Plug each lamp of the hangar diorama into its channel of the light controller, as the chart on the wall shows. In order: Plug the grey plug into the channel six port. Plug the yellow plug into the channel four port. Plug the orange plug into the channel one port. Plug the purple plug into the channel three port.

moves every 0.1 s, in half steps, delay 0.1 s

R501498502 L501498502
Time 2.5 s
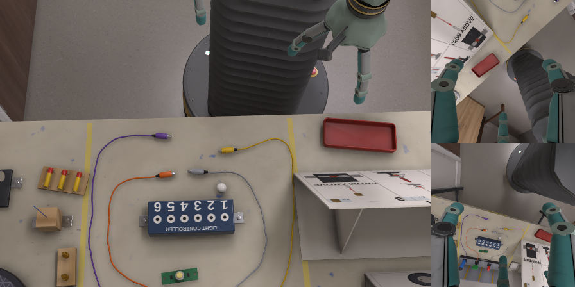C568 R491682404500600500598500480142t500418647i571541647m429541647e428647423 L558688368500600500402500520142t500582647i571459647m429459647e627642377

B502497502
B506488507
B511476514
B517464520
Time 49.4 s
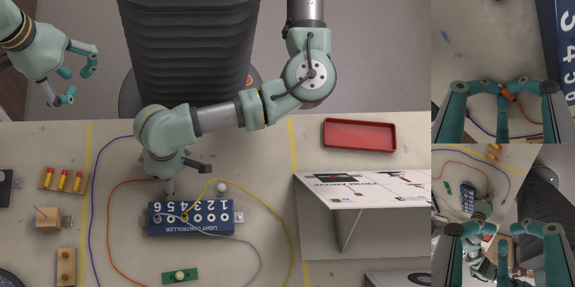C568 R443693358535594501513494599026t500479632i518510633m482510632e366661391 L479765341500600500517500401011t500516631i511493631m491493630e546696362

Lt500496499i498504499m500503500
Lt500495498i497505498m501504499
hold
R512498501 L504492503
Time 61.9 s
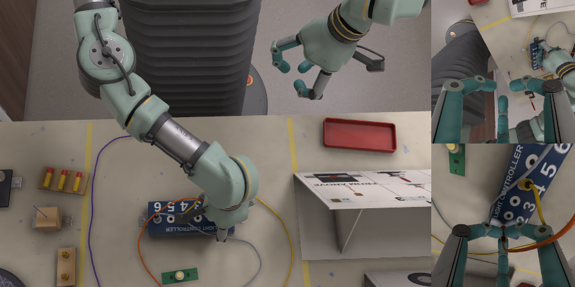C568 R509753313500600501514499599007t500490631i509506633m488507633e458681360 L538693362466594499519506402025t500520632i518489632m482490633e615665392

R497508504
R497500504
R497496504
R496494502
hold
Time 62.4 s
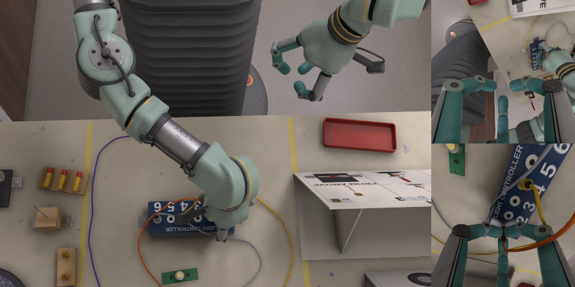C568 R509752313500600501514499599007t500490631i509506633m488507633e458681360 L539693361466594499519506402025t500520632i518489632m482490633e615665392

hold
L497498504
hold
R497494504
hold
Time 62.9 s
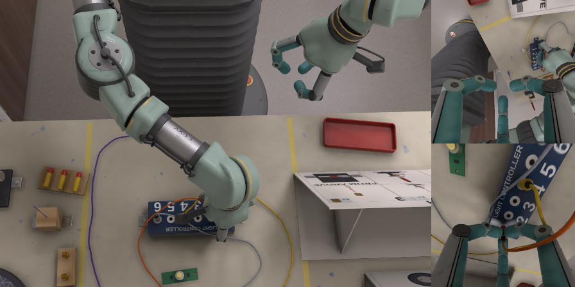C568 R509752313500600501514499599007t500490632i509506633m488507633e457681359 L539693361466594499519506402025t500520632i518489632m482490633e615665392

Rt500517486i476486475m526485475
Rt500514490i480488481m522488481
Rt500513490i481488482m521488482
R496498502t500507495i489494492m512493492
R496504502t500500499i499500500m501500500
R496506502t500498500i501501500m499501500
Rt500497500i502501500m498502500
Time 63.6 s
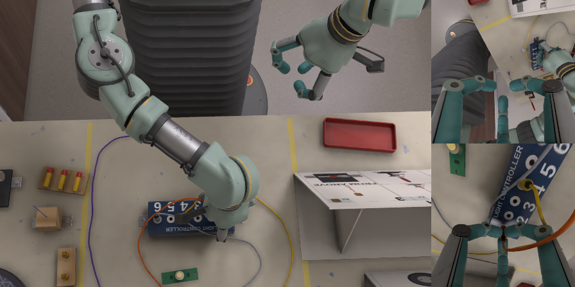C568 R509752313500600501514499599008t500489632i509506633m487507634e457681359 L538693361466594499519506402025t500520632i518489632m482490633e615665392

R497506504t500496500i503501500m497502500
Rt500492500i508504499m494504499
Rt500493501i509504500m494504499
Rt500495501i506503500m497502500
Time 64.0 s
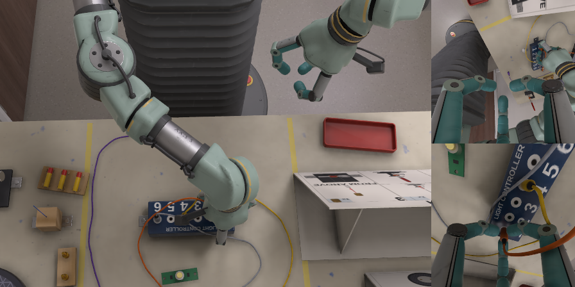C568 R509754313500600501514499599020t500483632i514509633m483510633e458681360 L539693361466594499519506402025t500520632i518489632m482490633e615665392

Ri502501500
Rt500499500m501499500
hold
R497486504
R497466504
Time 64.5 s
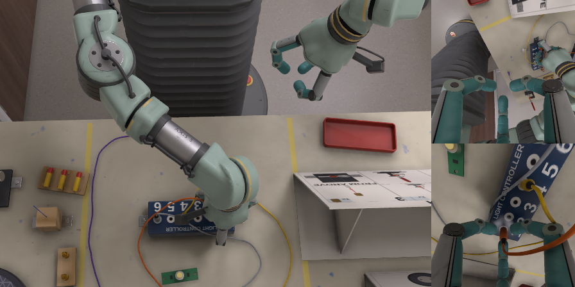C568 R509753313500600501514499599026t500479632i518511633m481511633e458681360 L538693361466594499519506402025t500520632i518489632m482490633e615665392

R495436504
R491408509
R481392516501500497500
R468388525502500495500
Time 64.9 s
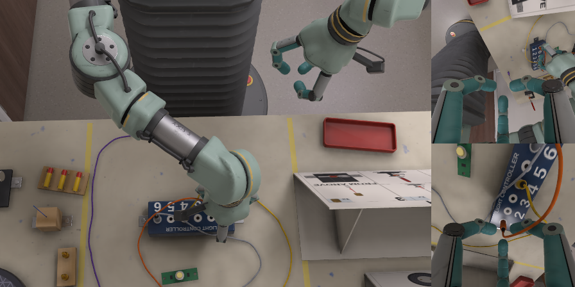C568 R509742313500600500514500599026t500479632i518511633m481511633e453672358 L539693361466594499519506402025t500520632i518489632m482490633e615665392

R451398535501500493500 L486506503501502497500
R434412546500500491500 L468522502499504494500
R418428556501500488500 L442544504499506489500
R409440560502500486500 L422562505498510487500
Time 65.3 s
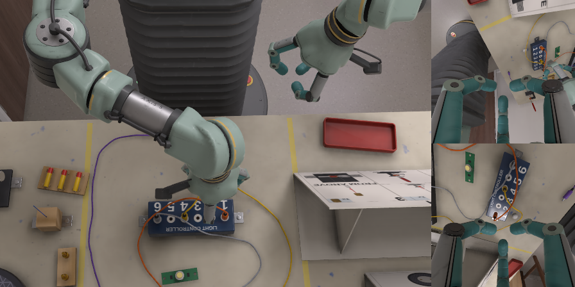C568 R500724320505600500514499599026t500479632i518511633m481511633e433661357 L536696361468595500517506402025t500520632i518489632m482490633e612666388

R407448564502500486500 L407574506497510486500
R407452564502500486500 L402578506497512486500
R407452566503500487500 L402580506497512486500
R409450565503500487500 L402580506497512486500
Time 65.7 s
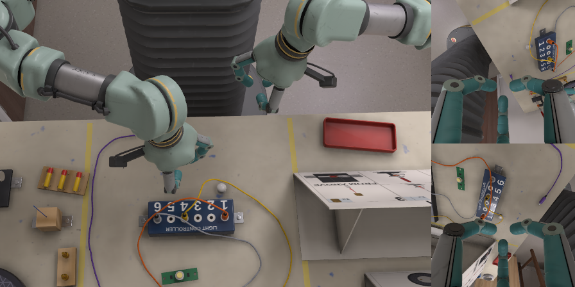C568 R484714331514599500514498599026t500479632i518511633m481511633e409659362 L519710362476597501511503401025t500520632i518489632m482490633e597671375

R409450565503500487500 L402580506497510486500
R409450565500500487500 L402580506497510486500
R407452566500500487500 L402580506499512485500
R407452566500500487500 L403580507499512485500
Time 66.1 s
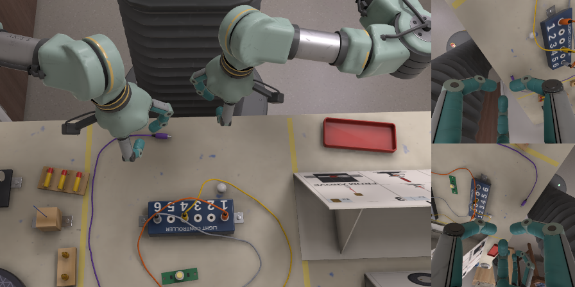C568 R467706342522598500514497599026t500479632i518511633m481511633e388657372 L502725363486599501504502400025t500520632i518489632m482490633e577677365

R409452565503500487500 L405578507497512486500
R413452563503500487500 L407578506497510486500
R423456556501500488500 L415572504496510487500
R436464547502500490500 L428560504496508488500e403534494
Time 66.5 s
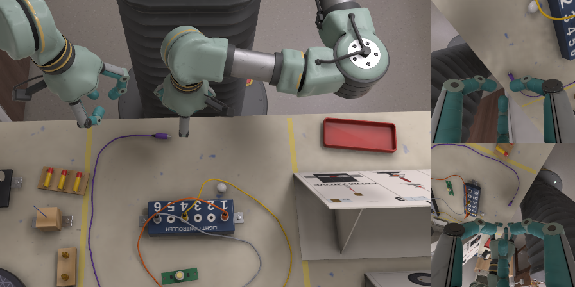C568 R451697354530595500514495599026t500479632i518511633m481511633e370657387 L484740363496600501497501400025t500520632i518489632m482490633e554682360

R457474535 L453540503496506493500
R480484519501500497500 L477520503
hold
hold
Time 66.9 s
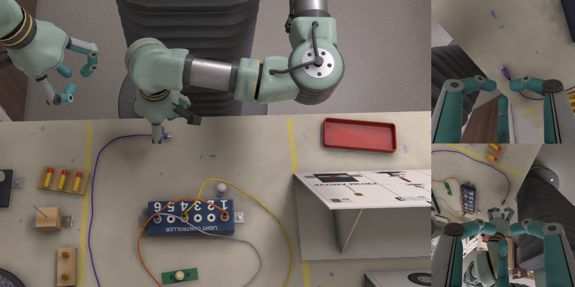C568 R443693359534594500514495599026t500479632i518511633m481511633e365658393 L476747364501600500494500400025t500520632i518489632m482490633e546686360

hold
hold
hold
R502498504 L502496504
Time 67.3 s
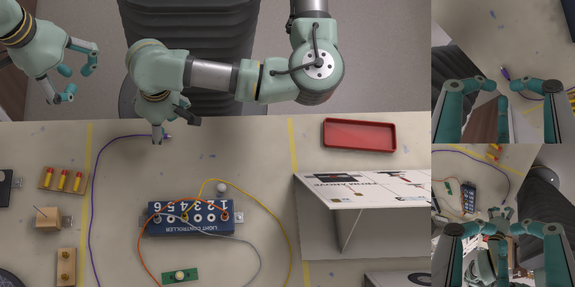C568 R443693359534594500514494599026t500479632i518511633m481511633e365658393 L476747364500600500494500400025t500520632i518489632m482490633e546686360

R505498502 L504496505
L506496504
hold
hold
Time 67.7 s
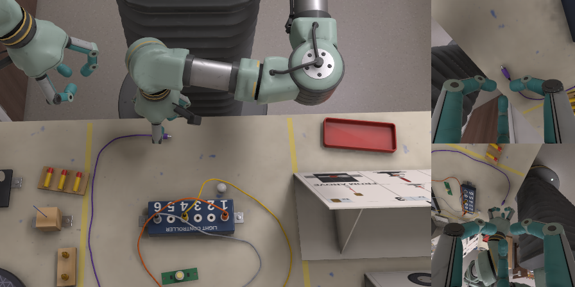C568 R443693359534594500514494599026t500479632i518511633m481511633e365658392 L476747364500600500494500400025t500520632i518489632m482490633e546686360

hold
L503522501
L502544499500502500500
L503566501
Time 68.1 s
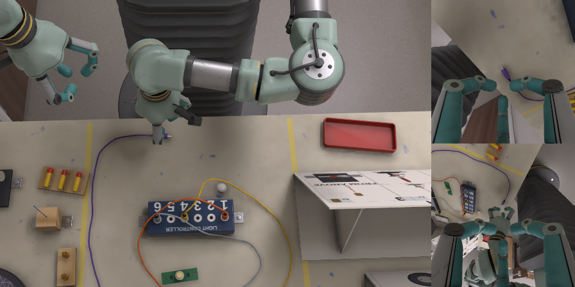C568 R443693359534594500514494599026t500479632i518511633m481511633e365658392 L476749364500600500494500400025t500520632i518489632m482490633e546686360

L503566501
L503558501501500502500
L501544502
L501530502
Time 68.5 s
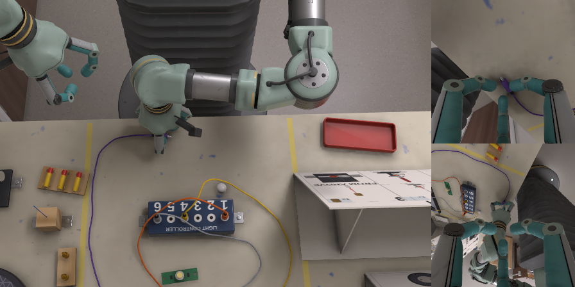C568 R443693359534594500514494599026t500479632i518511633m481511633e365658392 L476761363500600500493500400025t500520632i518489632m482490633e546694362

L502518504
L501508502
hold
Lt500501501
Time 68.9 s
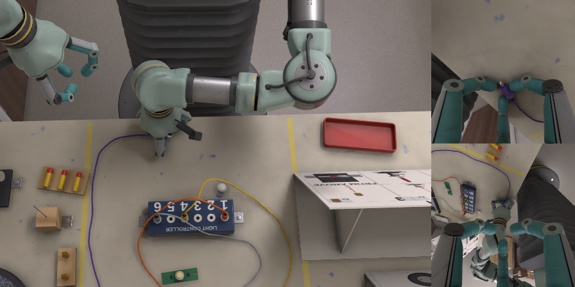C568 R444693359534594500514495599026t500479632i518511633m481511633e365658392 L476764363500600500493500400025t500520632i518490632m482490632e546697363

Lm499500501
hold
Lt500496501i497502501m503502501
Li496502501
Lt500496500m504502500
L504502503t500496500i496502500m504503500
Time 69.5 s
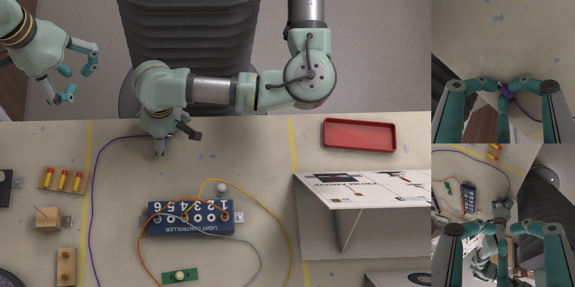C568 R443693359534594500514494599026t500479632i518511633m481511633e365658392 L476764363500600500493500400019t500517633i515491632m485491633e546697363

Lt500501500i496503500m500501500
Lt500501500i499501500m501501500
Lt500499499i497502498m503502498
Lt500495497i496503496m506503496
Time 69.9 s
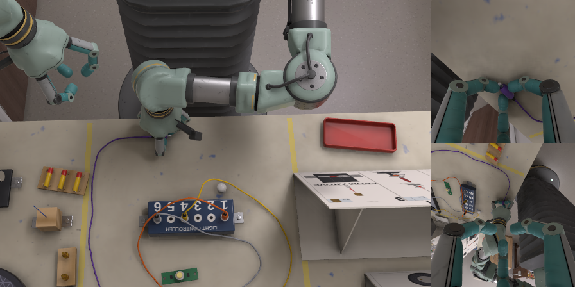C568 R443693359534594500514494599026t500479632i518511633m481511633e365658392 L476764363500600500493500400016t500517632i513492632m486492632e546697363

Li495504496m506503496
Lt500495498i495504497m505503497
Lm503503498
Lm502503499
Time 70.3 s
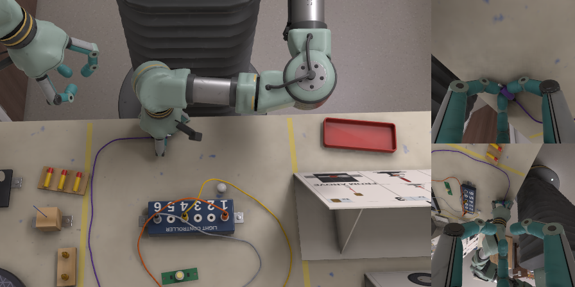C568 R443693359534594500514494599026t500479632i518511633m481511633e365658392 L476765363500600500493500400012t500516631i511493631m490493630e546697363

hold
hold
R517500503501500497500 L502486504
R533504504500500496500 L504470503501500502500i497505497m502504499
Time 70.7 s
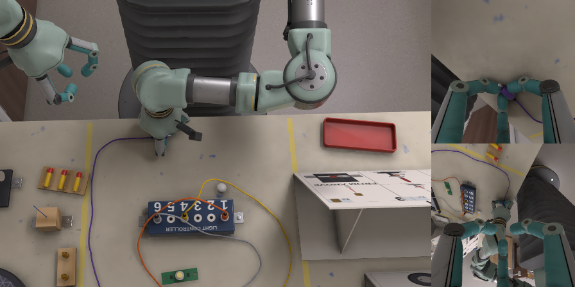C568 R444693359534594500514494599026t500479632i518511633m481511633e365658392 L476765363500600500493500400012t500516631i511493631m490493631e546697363

R555508507500498491500 L509446496499500512500i498505498m500503499
R566512508501498488500 L517432489498500523500t500496498i499504499m499502500
R579518506501500484500 L524430486499502534500
R581526502501500479500 L528436484499502538500i498504498
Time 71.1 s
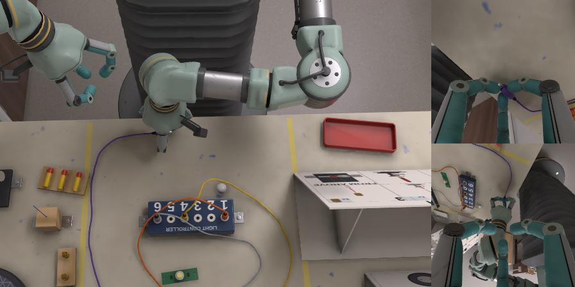C568 R455696360541591501513493599026t500479632i518511633m481511633e370661386 L478754362488599500493499400012t500516632i512493632m489493631e556694362

R577540493499500476500 L527446482499502543500m500503499
R567552487500500473500 L526450480499500543500i499504498
R555564480501500470500 L526454480499500543500
R546568475500500469500 L526454480497502544500t500495497m500502500
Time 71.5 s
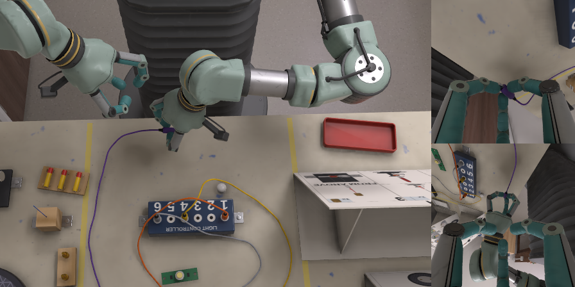C568 R468705357555584502512490599026t500479632i518511633m481511633e373672382 L482744358462593499493496400012t500516632i512493632m489493631e573698368

R542572473499500471500 L527454482497502544500
R541572475500502473500 L527456482497502544500i498504498
R545566482499502480500 L527456482499500543500i499504499m499502500
R544558490499502485500 L525460483500500540500i498504498m500503499
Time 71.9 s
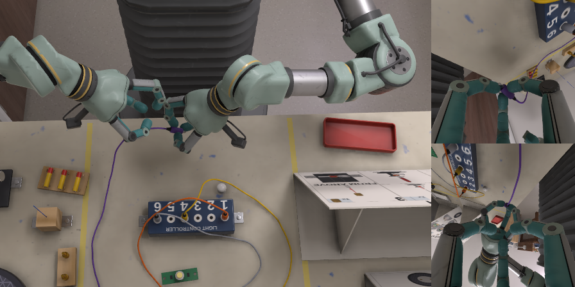C568 R475716353567574502510488599026t500479632i518511633m481511633e374683383 L485737355441581499493493401012t500516632i512493632m489493632e584703374

R545548496 L517472489498500528500i499504499m499502500
R543544501 L509486496i499504498
R538536504
R530528503
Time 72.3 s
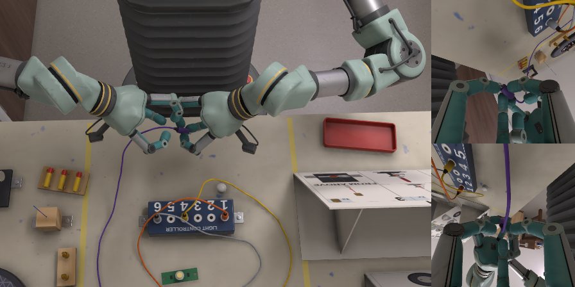C568 R483726351571571502510488599026t500479632i518511633m481511633e378692381 L488732352429571498494491401013t500516632i512493632m489493632e592708381

R521520503
R515512504
R509506505 Lt500494496m500503499
Li498505498m500504499
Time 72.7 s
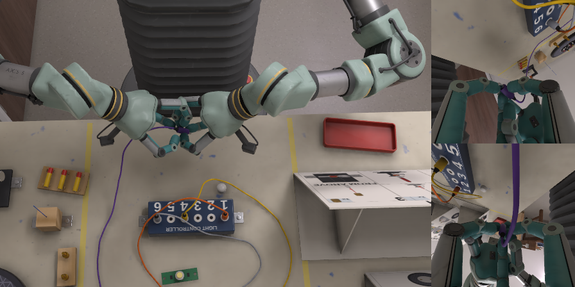C568 R487729351571571501510488599026t500479632i518511633m481510633e382695379 L488733352429571498494491401013t500516632i512493632m489493632e592708381

Rm501501500 Lt500493496i497505497m501505498
Lt500494496
hold
Rt500504500i496498500m504499500 L500496500502500499500
R504500503t500505500i496497500m505498500
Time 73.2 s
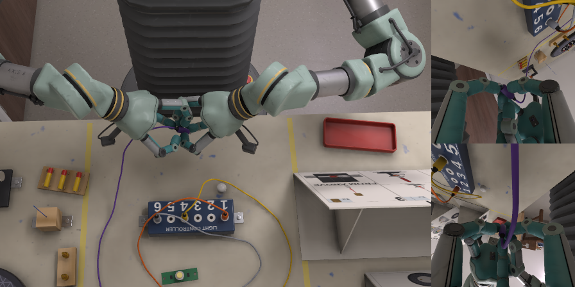C568 R487730351571571501510488599026t500479632i518511633m482510633e382695379 L488733352429570498494491401012t500516632i512493631m489493631e592708381

R505502502i496497500
Rt500504500i495497500m505498500
R502500504t500503500i495498500m505498500
Rt500503501i495498500m505498500 Lm499504499
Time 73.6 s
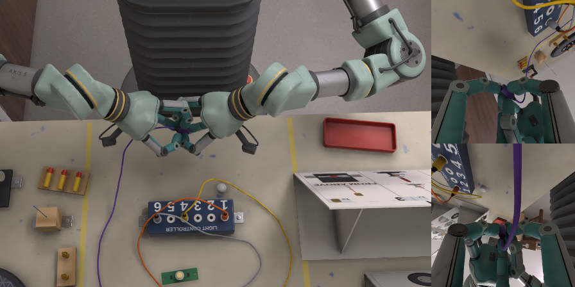C568 R488730351571571502510488599014t500485632i513507633m486507633e382696379 L488733352429571498494491401012t500516632i512493631m489493631e592708381

Rt500499500i495497499m506498499
Ri494497499m506498499
Ri494497499m502500499
Ri493497498
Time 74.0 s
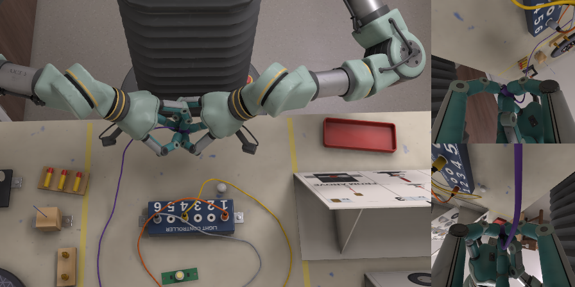C568 R488730351571571501510488599012t500485633i511505634m487505634e382696379 L488733352429571498494492401012t500516632i512493631m489493631e592708381

Ri493497498 Lt500496497i498504498m499503500
Rt500503498i493498495m508498495 Lt500499499i499501499m500501500
Rt500510494i485493487m518493488 L499498503t500501500i501500500m499500500
Rt500516489i477489477m526489478 Lt500502500i502499500m498499500
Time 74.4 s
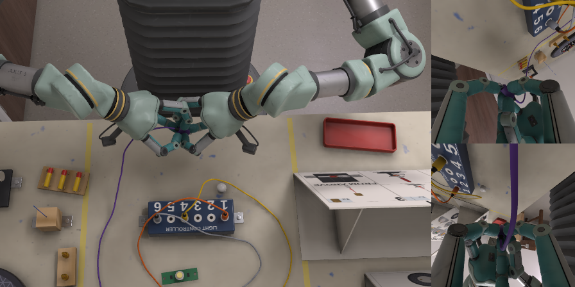C568 R488730351571571501510488599011t500485632i510504635m486505634e382696379 L488732352429571498494492401012t500517632i512493631m490493631e592708381

Rt500518486i474487471m528487472 Lt500503500i503498500m496498501
Ri474488472m528487473 Lt500503500i503498500m495498501
Lt500503500
Rt500517487 Lt500501500m496499501
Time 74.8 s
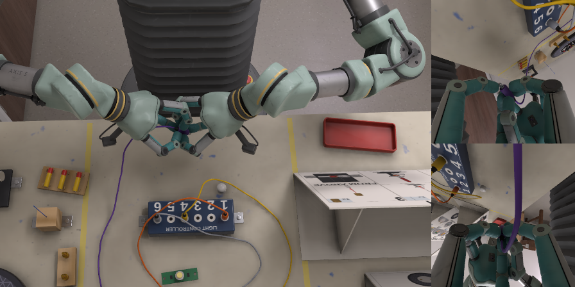C568 R488730351571571501510488599008t500487631i509503633m488505633e382696379 L488733352429571498494492401018t500520632i514491631m488491630e592708381

Rm528486473 Lm496499501
Lm496500501
Lm496500501
hold
Lm496501502
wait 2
L515490504
R503498501 L533482504
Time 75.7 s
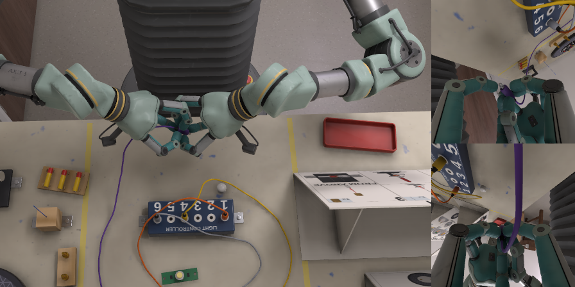C568 R488730351571571501510488599007t500487631i509503633m488505633e382696379 L488733352429571499494492401022t500521632i516491632m485490631e592708381

R506496490499500507500 L555464507500498496500
R508492476499500516500 L566446512505494491500
R513488458500500527500 L565422519507490483500m501502499
R516484446499502534500 L557408525511486477500i501500500m501501499
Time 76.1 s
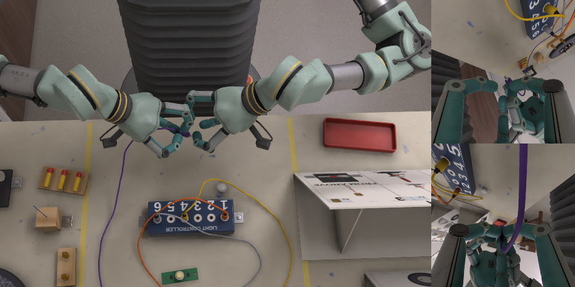C568 R488730349568573501510489599007t500487631i509503633m488505633e384694376 L496727353431572498495492400024t500521632i516491632m482490633e598703383

R517482436499502538500 L545396529512484470500i502499500m501499499
R518482433498502541500 L540394532513482467500m500499500
R517482431499502543500i474489472m528486472 L545398532513482467500i501499501
R517482431499502543500 L556408528514482469500m499499501
